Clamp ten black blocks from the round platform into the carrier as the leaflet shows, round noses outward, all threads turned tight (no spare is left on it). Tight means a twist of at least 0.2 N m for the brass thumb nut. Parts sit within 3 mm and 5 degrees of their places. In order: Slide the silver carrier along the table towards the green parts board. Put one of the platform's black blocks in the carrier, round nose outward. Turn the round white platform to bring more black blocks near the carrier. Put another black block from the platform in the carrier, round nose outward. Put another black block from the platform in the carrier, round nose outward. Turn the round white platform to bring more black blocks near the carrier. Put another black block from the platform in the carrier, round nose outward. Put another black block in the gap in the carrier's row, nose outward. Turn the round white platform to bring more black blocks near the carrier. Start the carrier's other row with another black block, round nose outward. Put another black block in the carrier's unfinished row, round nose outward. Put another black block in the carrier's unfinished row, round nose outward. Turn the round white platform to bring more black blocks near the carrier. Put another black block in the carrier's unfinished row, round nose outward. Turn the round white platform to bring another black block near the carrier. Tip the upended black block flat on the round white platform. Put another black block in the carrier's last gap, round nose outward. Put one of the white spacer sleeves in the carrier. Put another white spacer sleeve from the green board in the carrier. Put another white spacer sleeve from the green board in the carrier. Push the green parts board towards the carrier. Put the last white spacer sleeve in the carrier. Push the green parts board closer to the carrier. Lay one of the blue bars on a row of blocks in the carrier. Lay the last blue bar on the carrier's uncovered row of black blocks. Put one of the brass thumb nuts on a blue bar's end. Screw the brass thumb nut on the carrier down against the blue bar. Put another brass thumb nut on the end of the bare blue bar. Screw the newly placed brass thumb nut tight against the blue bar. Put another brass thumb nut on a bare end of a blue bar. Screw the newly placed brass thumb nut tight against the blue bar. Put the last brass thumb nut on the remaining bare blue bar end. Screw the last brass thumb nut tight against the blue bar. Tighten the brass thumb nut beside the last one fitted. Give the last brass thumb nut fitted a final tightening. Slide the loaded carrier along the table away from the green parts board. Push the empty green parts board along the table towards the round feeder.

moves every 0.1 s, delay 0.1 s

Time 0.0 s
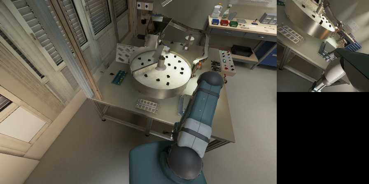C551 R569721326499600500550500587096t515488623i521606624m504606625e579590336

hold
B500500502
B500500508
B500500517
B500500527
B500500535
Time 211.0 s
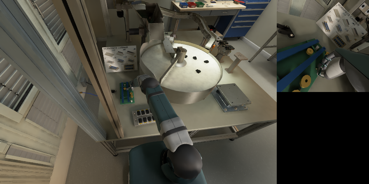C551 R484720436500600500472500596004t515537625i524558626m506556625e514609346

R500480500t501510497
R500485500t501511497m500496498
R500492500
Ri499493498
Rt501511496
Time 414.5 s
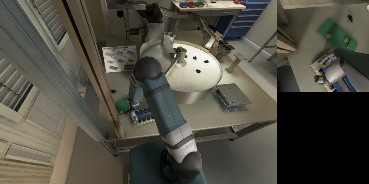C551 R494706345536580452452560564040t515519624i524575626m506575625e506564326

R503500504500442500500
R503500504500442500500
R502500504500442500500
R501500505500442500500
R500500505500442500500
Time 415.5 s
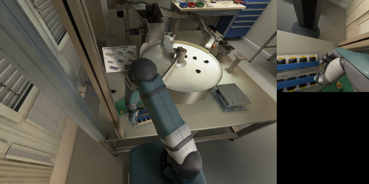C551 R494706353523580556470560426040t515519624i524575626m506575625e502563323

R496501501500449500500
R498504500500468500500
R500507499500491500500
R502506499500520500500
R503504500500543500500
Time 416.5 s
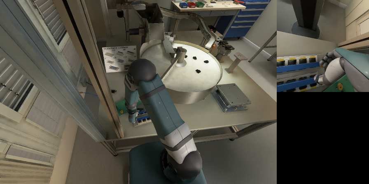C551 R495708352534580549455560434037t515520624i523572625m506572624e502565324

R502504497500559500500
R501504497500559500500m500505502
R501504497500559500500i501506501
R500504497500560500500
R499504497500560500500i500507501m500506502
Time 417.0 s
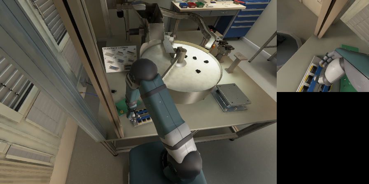C551 R496708348560580495421560507038t515520624i524573625m507573625e503566326

R498504497500560500500
R498504498500560500500i500508501m499506502
R497504499500560500500
R497504500499559500500m499507503
R497504501499559500500i500509501m499507503
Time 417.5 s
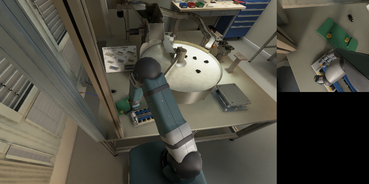C551 R493708345524580446467560573038t515520624i524572625m507573625e507565327

R497504501499558500500m499508503
R497504502499558500500i501510501
R498504502499557500500m499509502
R498504503499557500500
R499504503499556500500i501510501m499510502
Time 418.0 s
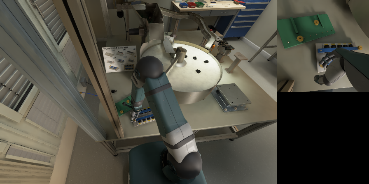C551 R488708346465580452546560566038t515520624i523573625m506572625e508564327

R499504504499555500500
R500504504499555500500i502511501m499510502
R501505504499555500500m500510502
R501505503499551500500m500510502
R500505502500533500500
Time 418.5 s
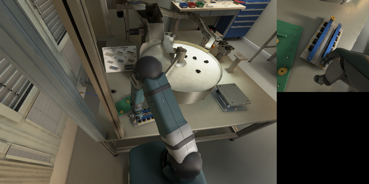C551 R487708350440580502580560497039t515520624i523573625m505573625e506563326

R500505501500513500500i503511501m501510502
hold
Rm501510502
R499504501
R499501501i502512501
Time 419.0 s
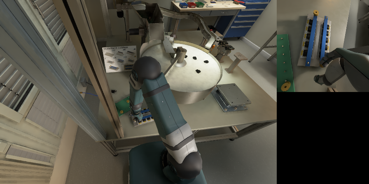C551 R488708351443580519576560475039t515520624i524573625m506574625e506563325

R499498501500497500500m500510502
R499498500500479500500
R499500498501460501500m500506500
R499501496501449501500i501505500m500503500
R499502496500446500500i501503500m501501500
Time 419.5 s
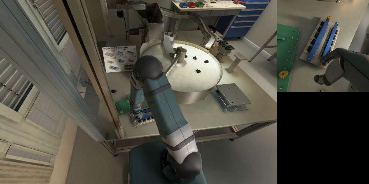C551 R487706350440580496580560506046t515520624i525580626m506581627e507562325

R500502497500446500500i501501500m501499500
R500502496500446500500i500499500m500497499
R501502496500445500500i500499500m500496499
R502502496500445500500i500498500m499495499
R504501497500444500500i500497499m500496499
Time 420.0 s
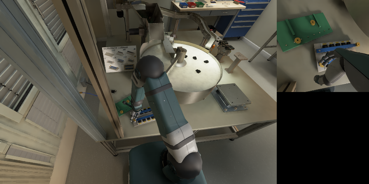C551 R489706346471580447539560570044t515519624i525579626m507578626e508563326

R505501497500444500500
R505500499500443500500i499497500m500498500
R505500500500443500500i499498500
R504500501500443500500
R504500502500442500500
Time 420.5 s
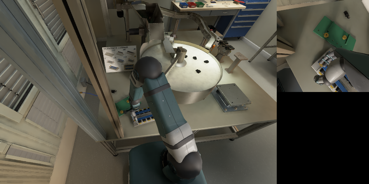C551 R494707345531580448460560569040t515519624i524575625m506574625e507564327

R504500503500442500500
R504500504500442500500
R503500504500442500500
R502500504500442500500
R501500505500442500500
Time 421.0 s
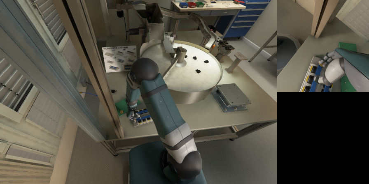C551 R496707348560580502420560498040t515519624i524575625m506574625e504565325

R500500505500442500500
R498500505500443500500
R497500504500444500500
R497500503500444500500
R497500503500444500500
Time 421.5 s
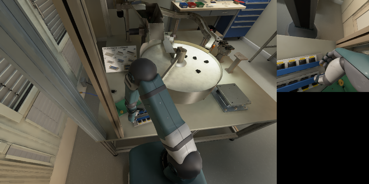C551 R495707353529580553462560430040t515519624i524575625m506574625e502564323

R496500502500445500500
R496501501500449500500
R498505500500468500500
R501508499500491500500
R502507499500520500500
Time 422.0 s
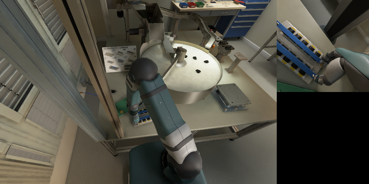C551 R491708354483580558523560424038t515519624i523573625m506573625e503564324

R504507499500543500500m500503501
R504507499500555500500m500505501
R504506499501558500500i501506501m500507502
R503506499501559500500i502508501
R503506499501560500500i502509502m499509503
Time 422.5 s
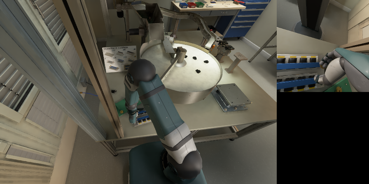C551 R495709352530580552461560430034t515520624i523569624m507569623e501565325

R502506499501560500500i502510502m499510503
R502506499501560500500i501506501m499511503
R500506501501561501500i500501500m498512504
R500507501501562500500i499497499
R500507501500562500500i499496499m496512504
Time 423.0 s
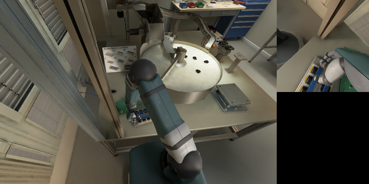C551 R496708347560580499420560501040t515520624i525578626m509571624e502566326

R500507501500559500500
R502504503500539500500m495513503
R503501503
R503497504499505500500m495513503
R503495505m495512503
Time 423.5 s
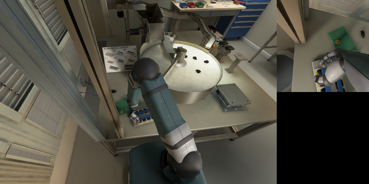C551 R495707345548580464437560549040t515519624i524574625m508574625e505565327

R502496505m494510502
Rm497505501
Rm499502500
Rm500500499
R500501500500500500500t500502500i500498500m502496499
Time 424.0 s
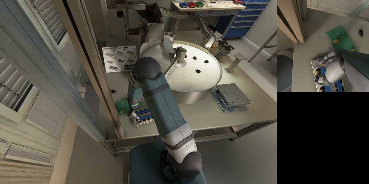C551 R495706346547580463438560550044t515519624i524574625m503582627e506564326

R499501500503499502500m503494498
R498501500507497504500m503494498
R499501500511496506500t500499500i500501500m502497499
R499502500513495507500t500503500i500499500m501498500
R498502500515494507500t499500500i500500501m500497500
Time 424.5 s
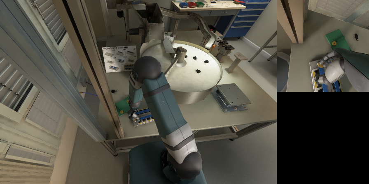C551 R494707346543586474432550554039t515521624i524573625m506576625e506563325

R498502500516494507500t500503500i500499500m500499500
R498503500516494507500t500499500m500498500
R498503500516494507500
R498503500516494507500
R498503500516494506500
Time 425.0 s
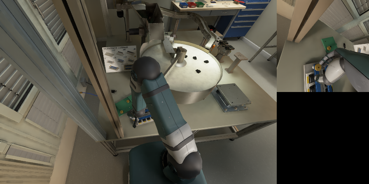C551 R493708347533594505421524556036t515521624i524572625m506573625e505563324

R499504499516494506500
R499504500516495506500
R499503500513496505500
R499502500509497503500
hold
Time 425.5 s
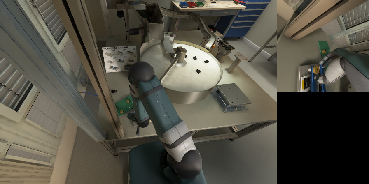C551 R492710348522592532415502552036t515521624i524572625m506573625e501571328

R500501500502500501500
hold
R500500500500500500500
hold
hold
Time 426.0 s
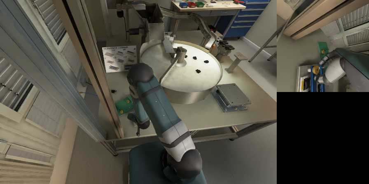C551 R491710349521591535414500552036t515521624i524572625m506573625e501573329

R500505501t500505500i500495500m500494500
R499510502t500511500i500489500m500488500
R499511501t500511500i500489500m500488500
R500509501t500510500m500495500
R500506500t501500500i499500500m500498500
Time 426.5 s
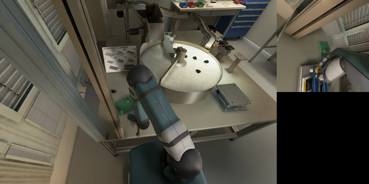C551 R491714349521591535414500552019t515528625i524563625m506562625e500576331

Rt502513496i499494498m500495498
Rt504527489i498487495m499488494
Rt505538482i497482492m499484491
Rt505536483i497482493m499485492
Rt505536483i497481493m499485493
hold
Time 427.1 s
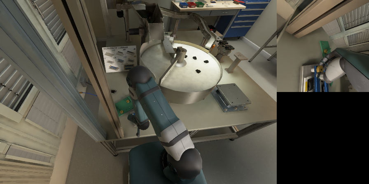C551 R491715349521591535414500552015t514530624i523562625m506559624e499578331

R499500501499501500500t506536483
R499499502495506503500
R500499503492512506500
R500499503491515507500
R500499503491515508500t507535484i498483493m501487493
R501499503491516508500t508534485i498484494m501488494
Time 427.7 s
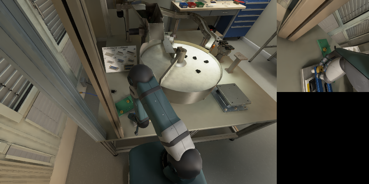C551 R491715349518596523423500563014t512530624i523561625m505558624e501576331

R501499503492516508500t509533486i497485494
R501499502493515508500t510532487i496486495
R501499502493515508500t511531487
R501499502494516509500i497487495m499488495
R502499502494516509500t514530488
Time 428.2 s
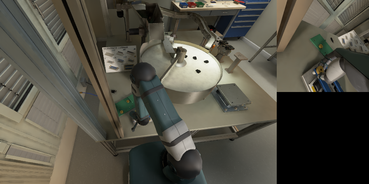C551 R491715349508600506443500582014t508531623i524560625m507559624e503574331

R502499502495516509500
R502499502496516509500t516529488
R502499501496516510500t517529488
R502500501496516510500
R502500501497516511500t520528489
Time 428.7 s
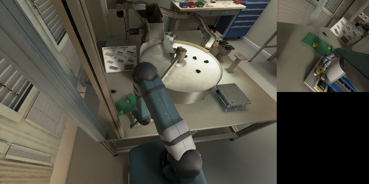C551 R491715350491600497467500595012t506532623i524560625m506558624e505575333

R502500501498516511500
R502500500498515511500
R502500499499515512500t521526490m499491496
R502501499499516513500
R502501499499515513500t511522492i499488496
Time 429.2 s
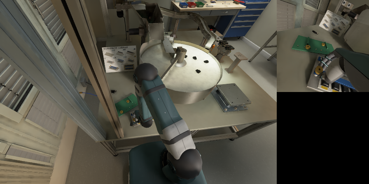C551 R492714350471596499494499600010t506535622i523561625m506559625e506578335

R502501500500510508500m499489494
R501501500500504503500t511520493
Rt512517494
hold
R500500500500500500500
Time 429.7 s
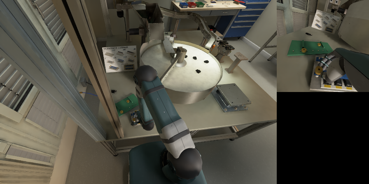C551 R492714350460591503507499600006t504538621i524560625m506560625e506582337

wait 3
Ri497490496m500489495
Rt512511497i498493497m500493496
R501500500499501500500t510499501i499501499m500501499
Rt508488503i500508500m500509500
Rt508486503i500509500m500510500
Rt510485503i500508500m500509501
Rt511489502i500504501m500504501
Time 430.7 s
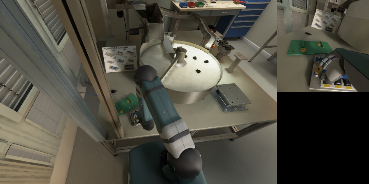C551 R492714350460591503507500600022t508530623i524567625m507566625e506582337

Rt505496501
Rt500501500i500499500
Rm500499500
R500500500500499499500
R498500500501489490500
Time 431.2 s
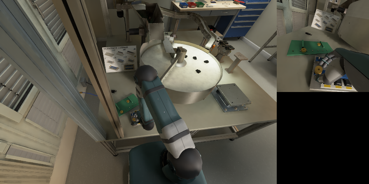C551 R492714350460591503508500600033t516522624i524570625m507570626e507582337

R496499501502476479500
R495498501503471476500
R496498500504472479500
R496499499506473482500
R496500499507473483500
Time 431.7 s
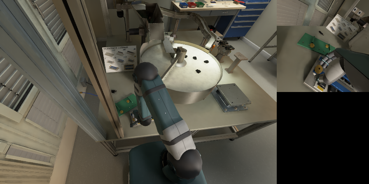C551 R492714350489599497470499595031t516523624i524569625m507570626e506575333

R497500498509474484500
R497500497511474485500
R497500496513474486500
R498501496514474487500
R499501497510482491500
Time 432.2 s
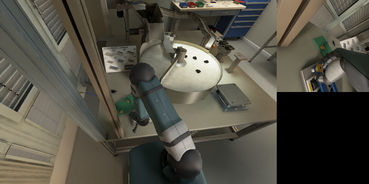C551 R491714350516597517428499570031t516523624i524569625m507570626e502575331

hold
R500500500501499500500
hold
R500500500500500500500
Rt500503500i500497500m500496500
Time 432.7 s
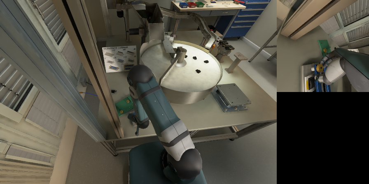C551 R491715349520594529418500557031t516523624i524569625m507570626e500576331

R498500500t500511500i500489500m500489500
R495500500500499500500t500511500
Rt500505498i499499499m500499498
R498500499t502515494i498496497m499497496
Rt504529487i498490495m499492494
R499499500t505533485i498487495m499488494
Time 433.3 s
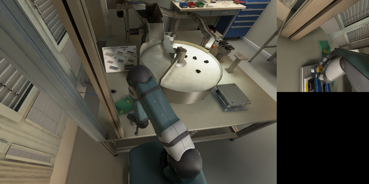C551 R490715349520594529418500557019t515529624i523564625m506562624e499576331

Rt506534485i498485495m500486494
Ri498484495
R499498501497505502500
R499498502493511505500t506534484
R500498502491514507500t506535484
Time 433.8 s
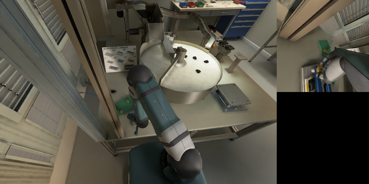C551 R490715349519595525420500560016t514530624i523562624m507560623e500576331

R500498502492515508500
R500498502493515508500
R501498502493515508500
R501498502493515508500t511535484i498487495m498486494
R501498502494516509500
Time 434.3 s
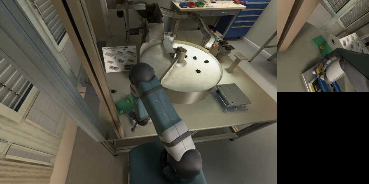C551 R490715349509599507439500579015t509531623i524561624m507561623e502574331

R502499502495516509500t514535484m498485493
R502499502495515509500
R502499502495515509500
R502499502496515509500t517534484
R501499502496515510500
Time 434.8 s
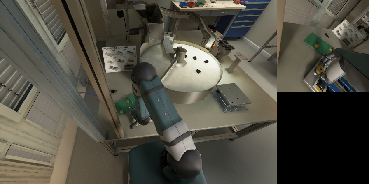C551 R490715349494600498462500593012t507533622i524561624m506559623e504574332

R501499502497516510500
R502499501497516511500t520533484i496485494
R503499501498516511500
R503499501499515512500
R501500500499514512500t518527486i497480492m499492496
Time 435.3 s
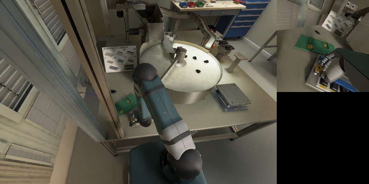C551 R490715349475597497488500599003t510539621i523565625m506550619e505577334

R501500501499510508500t516524488m500499500
R501499501500505504500
R500499501t508526488i497478493m500494499
hold
R499500500500500500500t507524489m500494498
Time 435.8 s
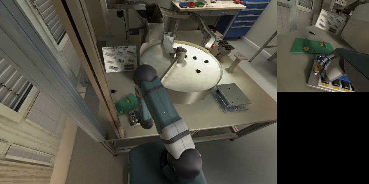C551 R491715349465594500500500600001t511541621i524565626m505550620e505580336

Rt508525488i496477492m500492497
Rt508526488
hold
Ri495478492m499491496
Rt507522491i495480493m499494497
R498500500t506504498i496491497m499505501
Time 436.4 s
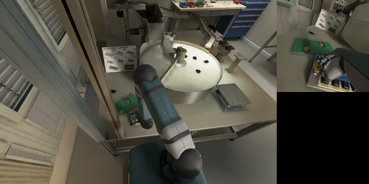C551 R491715349465594500500500600000t510542621i527564626m507549622e506580336

Rt505485502i497502499m499517504
Rt505480502i499506499m500519503
Rt507479503i499506499m500517503
R499500500t505485501i499505499m499514502
Rt501496501i499502500
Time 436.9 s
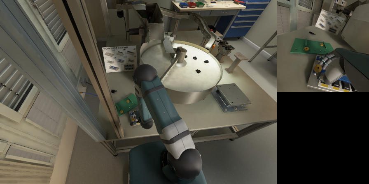C551 R491714350465594500500500600027t515525624i525569625m507566625e506579336

Rt499502500m500501500
Rt499503500m500499500
R500497500t499505500i500499500m500498500
R500491500500499499500t499501500i500501500
R499490500501496497500i500501500m500499500
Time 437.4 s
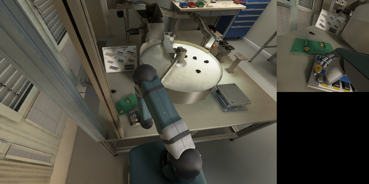C551 R491714350465594500500500600034t516523624i524571625m506572625e506579335

R499494500502494495500i500501500
R498499500503491493500
R497500500503488491500i500499500
R496499500504486490500
R496499499504486490500
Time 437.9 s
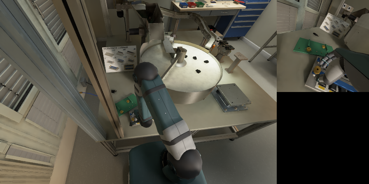C551 R490712350475597499486497599033t515523624i524571625m506571625e506575333

R496500499504486490500
R496500500504486490500
R497500499504486490500
R497499499504485490500
R496499499504485490500
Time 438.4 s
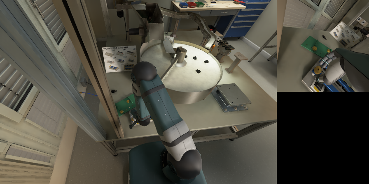C551 R489712350493600502460495591033t515523624i524570625m506571625e504573331

R496500499504485491500
R496500499504486491500
R497500499504486491500
R498500499503488492500
R498500499503491494500
